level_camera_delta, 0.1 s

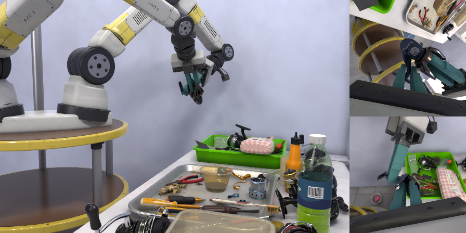R 73 31 1163, 23 76 61, 97 -14 -21, 11. L 46 43 1213, -59 58 -56, 9 -65 -76, 13. Camera 314, 0 12 99, 100 -1 0

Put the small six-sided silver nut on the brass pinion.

R499498498503508507489 L500500500500500500487
